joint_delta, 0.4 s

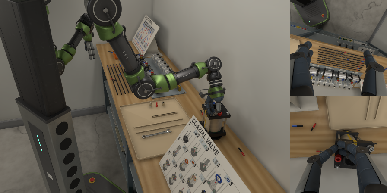R joints 34 17 87 -40 -100 -100, 452 -550 1046, 1 0 -100, 54 84 1, 0, tips 0 -10 146, 12 6 146, -12 8 144. L joints 7 -6 130 -34 -99 -135, 415 320 1136, 0 0 -100, 42 91 0, 126, tips 0 75 145, 12 -74 147, -12 -74 147. Torso joints 830. Base. Camera -518 -900 1780, 65 52 -55, 63 -78 1

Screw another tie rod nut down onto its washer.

R535430602685761030500t500501500i500504501m500499499 B500500500
